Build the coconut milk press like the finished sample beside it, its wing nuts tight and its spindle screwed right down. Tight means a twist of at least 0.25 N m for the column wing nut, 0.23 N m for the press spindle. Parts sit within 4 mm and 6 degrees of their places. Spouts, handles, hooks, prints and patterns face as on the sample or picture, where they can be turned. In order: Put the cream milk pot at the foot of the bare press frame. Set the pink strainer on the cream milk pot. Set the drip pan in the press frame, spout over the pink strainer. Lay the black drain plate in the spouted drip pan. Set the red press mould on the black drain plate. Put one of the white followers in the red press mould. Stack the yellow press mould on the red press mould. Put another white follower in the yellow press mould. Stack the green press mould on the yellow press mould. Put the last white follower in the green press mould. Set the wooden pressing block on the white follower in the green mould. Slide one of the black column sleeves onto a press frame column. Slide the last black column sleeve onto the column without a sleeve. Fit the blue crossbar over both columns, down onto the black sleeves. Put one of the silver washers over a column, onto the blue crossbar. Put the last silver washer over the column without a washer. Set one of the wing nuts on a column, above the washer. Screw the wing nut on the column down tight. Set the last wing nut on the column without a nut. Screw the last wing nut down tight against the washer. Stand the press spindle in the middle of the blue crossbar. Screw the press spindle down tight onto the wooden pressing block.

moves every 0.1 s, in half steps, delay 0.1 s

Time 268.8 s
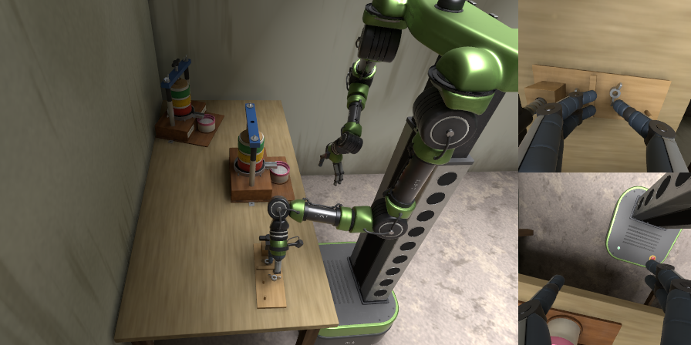C542 R595765543500600500547500412115t500433645i512565647m488565647e622675604 L530766420499600500510500400023t500521646i512481647m488481646e614705427

L505484471
hold
hold
hold
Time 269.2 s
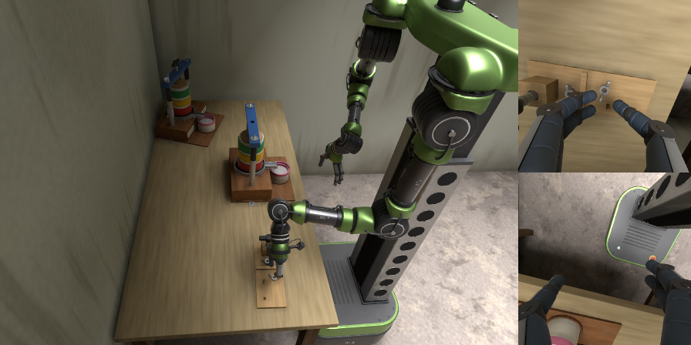C542 R595765543500600500547500412115t500433645i512565647m488565647e622675604 L530763416500600500513500401023t500520646i512481647m488481646e614705427

hold
L500502500500506500500
L500506500500512500500
L502514500500522500500
L502524500500532500500
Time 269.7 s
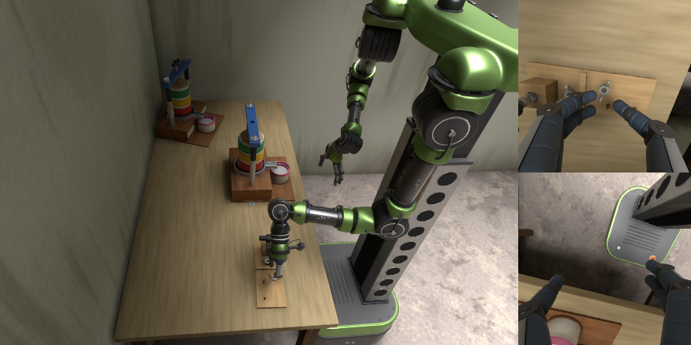C542 R595765543500600500547500412115t500433645i512565647m488565647e622675604 L530764416500600500510500400023t500520646i512481647m488481646e614705427

L502536500500536500500
L502546500500534500500
L502550500
L502550500500512500500
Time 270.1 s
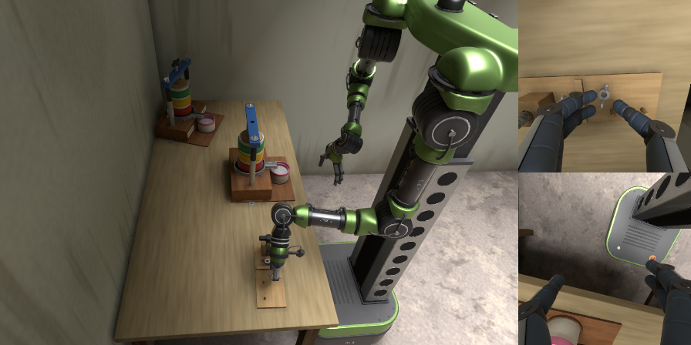C542 R595765543500600500547500412115t500433645i512565647m488565647e622675604 L530770416500600500491500400023t500520646i512481647m488481646e617705427

L500542500
L500532498
L500518498
hold
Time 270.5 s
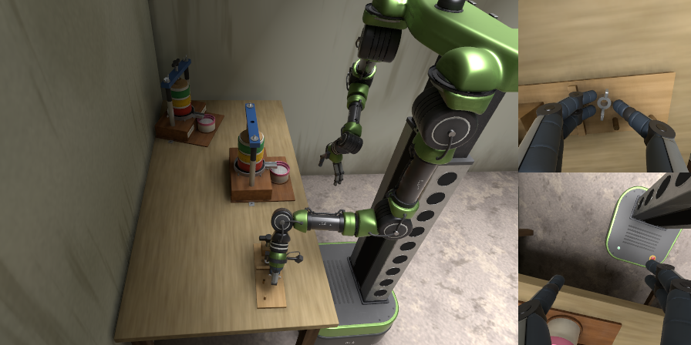C542 R595765543500600500547500412115t500433645i512565647m488565647e622675604 L530776416500600500488500401023t500520646i512481647m488481646e617705427

hold
hold
L502500500t500495500i500505500m500504501
Lt500494500i500506500
Lt500494500i500506500m500505500
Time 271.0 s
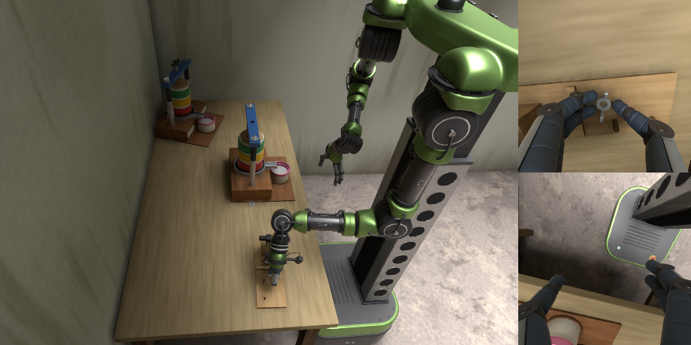C542 R595765543500600500547500412115t500433645i512565647m488565647e622675604 L530777416500600500488500401019t500518646i512483647m488482647e617705427

Lt500494500i500506500m500506500
Lt500499499i500501499m500506499
Lt500498499i500503499m500502499
Lt500494497i500505498m500503498
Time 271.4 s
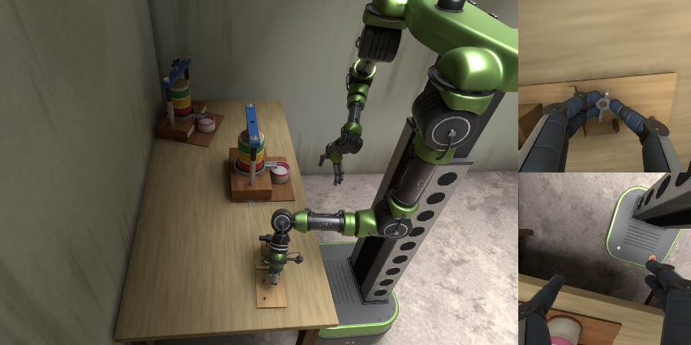C542 R595765543500600500547500412115t500433645i512565647m488565647e622675604 L530777416500600500488500401012t500515646i512486647m488487647e617705427

Lt500490496i500508497m500505497
L502498500t500488496i500509497m500507498
L502488500m500507497
L500470502502502500500m500508497
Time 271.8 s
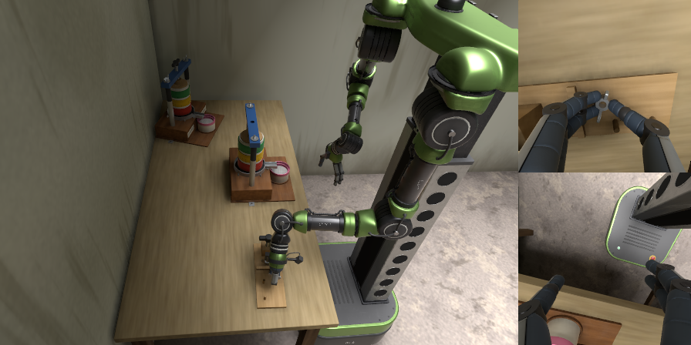C542 R595765543500600500547500412115t500433645i512565647m488565647e622675604 L530777416500600500488500401010t500513645i512487647m488486647e617705427

L498436511502508500500
L494404525502518500500t500491496
L490382545504528499500
L486374559504538499500
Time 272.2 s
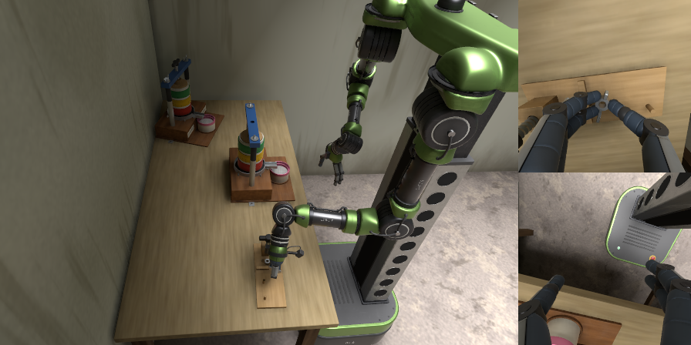C542 R595765543500600500547500412115t500433645i512565647m488565647e622675604 L530767418500600500483500402010t500513645i512486647m488486647e618705427

L484374572504546499500
L486376578504550499500
L485378584504550501500
L485380588503550504500
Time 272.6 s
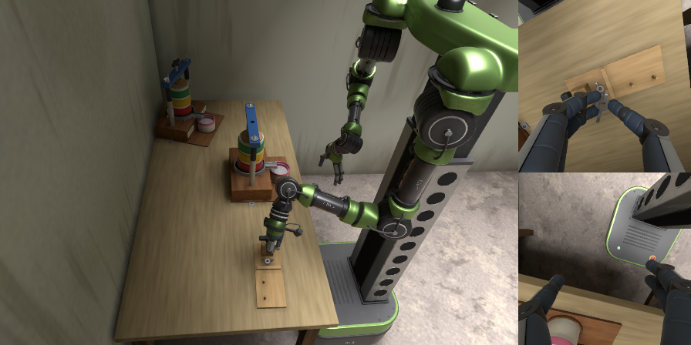C542 R595765543500600500547500412115t500433645i512565647m488565647e622675604 L527747430501600502459502409010t500513645i512486647m488486647e617705427

L486384592501550506500
L486386594499550506500
L488386594499550506500
L488384594499550506500
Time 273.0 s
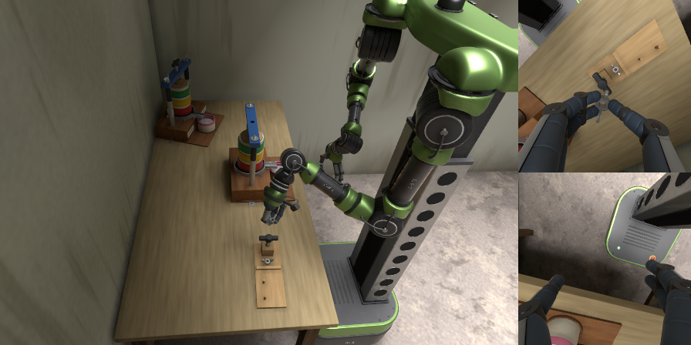C542 R595765543500600500547500412115t500433645i512565647m488565647e622675604 L524728445499600502436501423010t500513645i512486647m488486647e612705429

L488384594501550504500
L489386596501548504500
L486400604500546502500
L482414615498542500500
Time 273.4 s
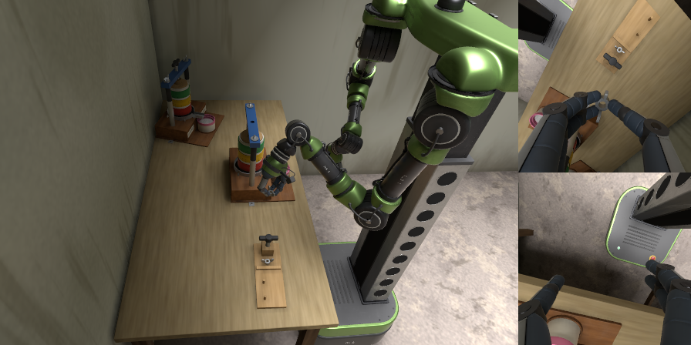C542 R595765543500600500547500412115t500433645i512565647m488565647e622675604 L522710460497600502417498444010t500513645i512486647m488486647e603704434

L478432626498536500500
L475444633498532498500
L474454637500530498500
L473460641500528498500
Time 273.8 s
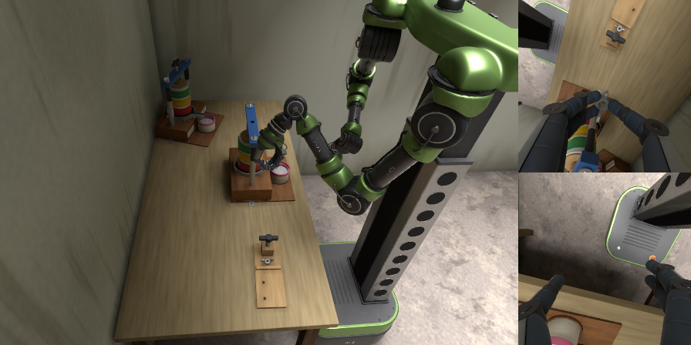C542 R595765543500600500547500412115t500433645i512565647m488565647e622675604 L518699480497600501408498462010t500513645i512486647m488486647e591699445

L473466641500526498500
L473468641500524498500
L473472641500522498500
L472474637500520498500
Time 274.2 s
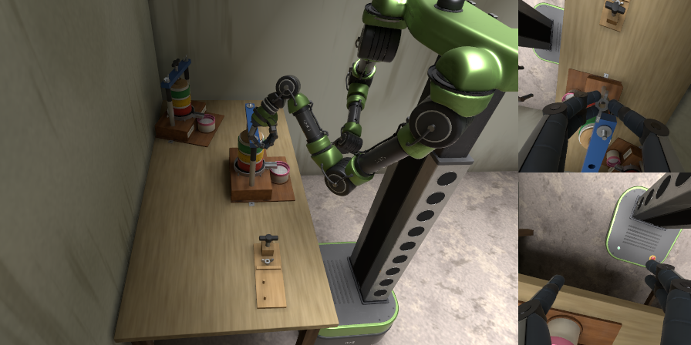C542 R595765543500600500547500412115t500433645i512565647m488565647e622675604 L513694503499600500403499475010t500513645i512486647m488486647e582692459

L477480618500518500500
L484486590502514500500
L492490554t500492497i500510496m500509497
hold
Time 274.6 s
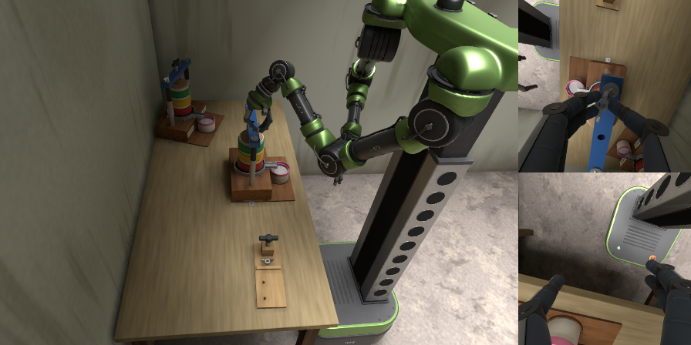C542 R595765543500600500547500412115t500433645i512565647m488565647e622675604 L510691522500600499401500485010t500513645i512486647m488486647e576684471

hold
L502498500
hold
hold
L495504485500500498500
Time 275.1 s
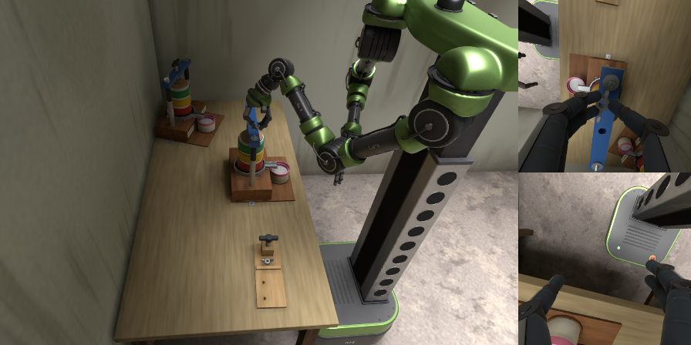C542 R595765543500600500547500412115t500433645i512565647m488565647e622675604 L509690524500600500401500486010t500513645i512487647m488487647e575682473

L488508470499500496500
L487514464
L490518467499500496500
L494520479
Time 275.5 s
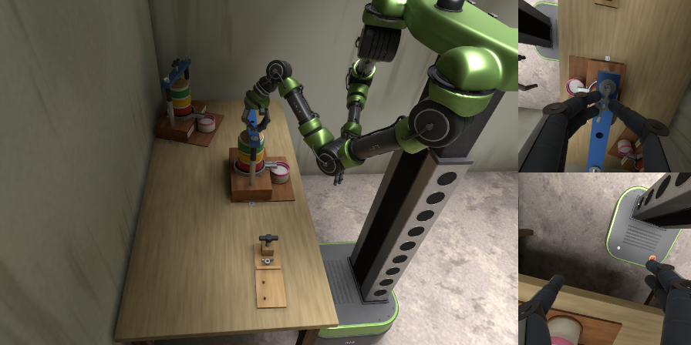C542 R595765543500600500547500412115t500433645i512565647m488565647e622675604 L508692521501600500401501486010t500513645i512487647m488487647e575683471

L498518488
L501518496
L502516498
hold
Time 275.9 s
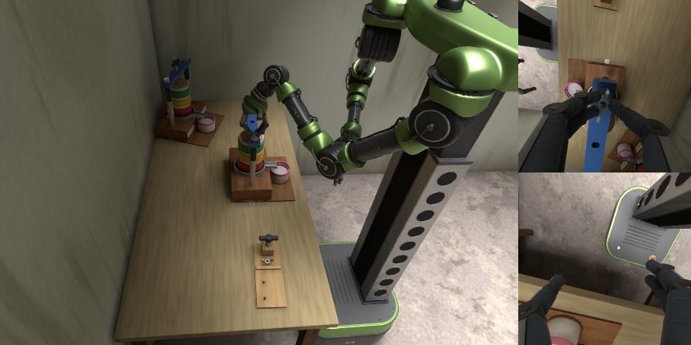C542 R595765543500600500547500412115t500433645i512565647m488565647e622675604 L507695518503600500401503486010t500513645i512487647m488487647e575684469

L502506498
Lt500493497i500508497m500507497
Lt500494499i500507498m500506498
hold
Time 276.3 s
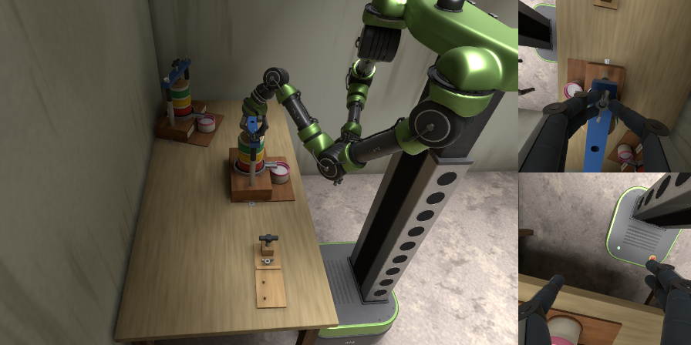C542 R595765543500600500547500412115t500433645i512565647m488565647e622675604 L507697518503600500401502486010t500514645i512487647m488487646e575685468

Lt500494498
Lt500497499i500503499m500503499
L504498499t500500499i500500499m500501500
L508498499t500502500i500499500m500499500
L510498500t500503500i500497500m500497500
L512498500t500503500i500496500m500496500
L512498500t500507500i500492500m500492500
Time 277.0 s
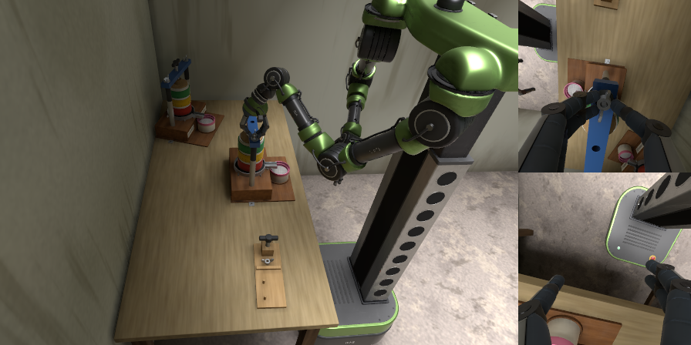C542 R595765543500600500547500412115t500433645i512565647m488565647e622675604 L507696518503600500401502486016t500517646i512485647m488485647e576685468

L514498499t500516499i500485500m500485500
L514498499t500526498i500479500m500478500
L514498499500500502500t500528499i500475500m500474500
L514498499t500525500i500473500m500473500
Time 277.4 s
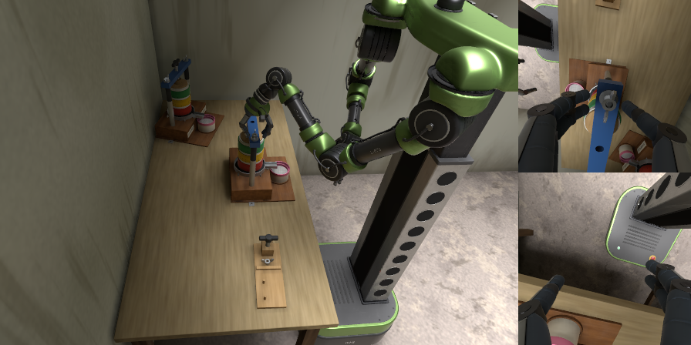C542 R595765543500600500547500412115t500433645i512565647m488565647e622675604 L509696519503600500401502486053t500538645i512467647m488467647e576685468

L514498499t500515500i500481499
L514498499t500507500
L514498499500500502500
L514498501
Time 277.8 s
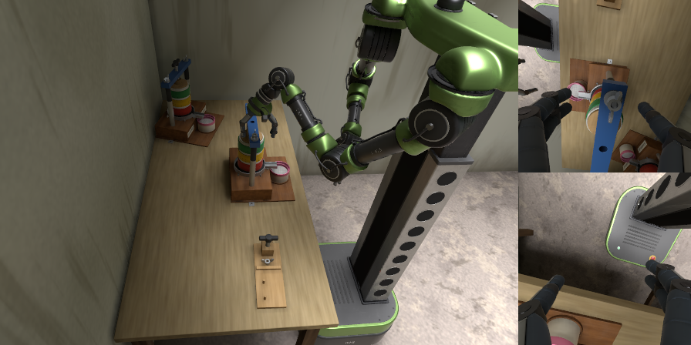C542 R595765543500600500547500412115t500433645i512565647m488565647e622675604 L511696519502600500401502486094t500557645i512445647m488445647e578686468

L516496501
L516496499
L516498499
L516498499500500502500
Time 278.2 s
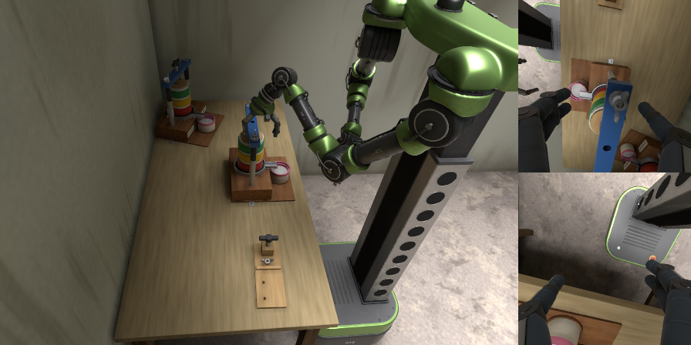C542 R595765543500600500547500412115t500433645i512565647m488565647e622675604 L513696519501600500401501486095t500557645i512445646m488445647e579687468

L516498501
L518496501
L518496509
L516498521
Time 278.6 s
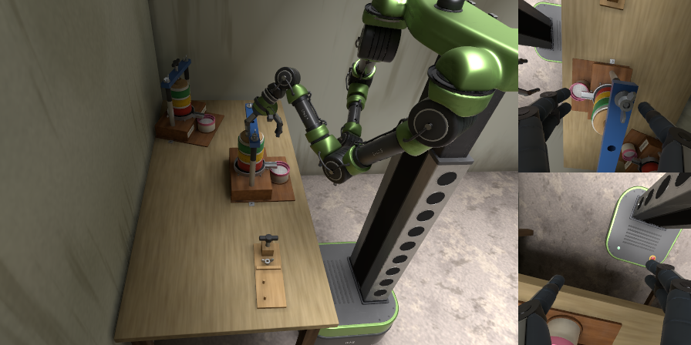C542 R595765543500600500547500412115t500433645i512565647m488565647e622675604 L515696520500600500401500486095t500557645i512445646m488445647e580687468

L518498531
L526498532
L535498524
L543500511
